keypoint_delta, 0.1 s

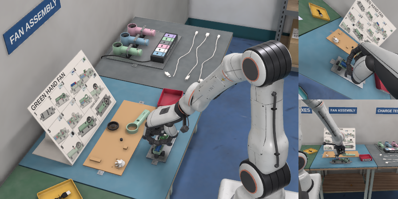R 14 1181 1135, 0 100 0, -94 0 34, 0, tips 23 60 152, 30 73 155, 9 63 91, -14 60 81, -31 59 74. Base. Camera 2018, -2 64 77, 100 2 0

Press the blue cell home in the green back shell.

R500505500500500500500500500t500498501i499502501m500501496r500501497l500500498 B500500500
